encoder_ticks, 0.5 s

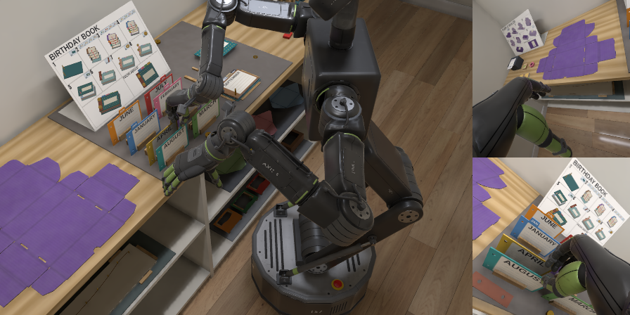R joints 101 5 -107 96 -116 98 -54, 494 1 946, 9 -6 -99, 82 -56 11, 15, tips 15 32 125, 21 62 125, 4 62 126, -12 62 121, -28 64 109. L joints 91 88 -61 119 85 -84 31, 402 391 1098, 0 -1 -100, -100 0 0, 96, tips 15 12 123, 21 -106 124, 4 -106 125, -13 -107 122, -28 -104 102. Torso joints 395. Base. Camera 274 1145 1990, 2 -69 -73, -100 -2 -2
3201,2101,834,3144,730,3165,1429,15,15,32,125,21,62,125,4,62,126,-12,62,121,-28,64,109,3083,3049,1351,3402,3018,1091,2403,96,15,12,123,21,-106,124,4,-106,125,-13,-107,122,-28,-104,102,395,0,0,2048

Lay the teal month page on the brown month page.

3185,2100,820,3146,715,3155,1442,15,15,32,125,21,62,125,4,62,126,-12,62,121,-28,65,109,3082,3049,1350,3400,3019,1093,2402,96,15,12,123,21,-106,124,4,-106,125,-13,-107,122,-28,-104,102,395,0,0,2048
